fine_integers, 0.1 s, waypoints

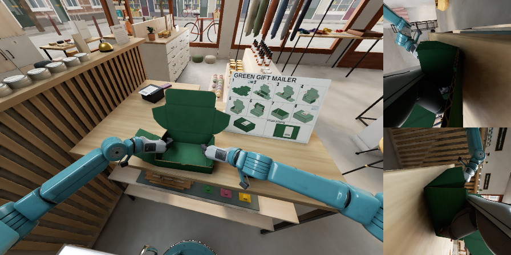R 507 -33 851, 71 8 -70, 3 99 14, 20, tips 16 35 125, 22 70 126, 4 69 125. L 524 187 855, 83 -7 -55, 8 100 1, 10, tips 14 -34 124, 19 -58 125, 4 -58 125. Base. Head 8 45. Camera 163 11 1327, 70 10 -71, 14 -99 0
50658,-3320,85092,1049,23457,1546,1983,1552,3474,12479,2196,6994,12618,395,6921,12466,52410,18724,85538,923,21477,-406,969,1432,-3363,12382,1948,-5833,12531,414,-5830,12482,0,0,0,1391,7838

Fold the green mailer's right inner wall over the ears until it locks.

50763,-3324,85035,1034,23458,1562,513,1587,4388,12187,2110,6318,12462,401,6801,12431,53014,18770,84987,949,21183,-395,932,1474,-3414,12378,2056,-5931,12555,415,-5854,12512,-6,-19,-1,1336,7871
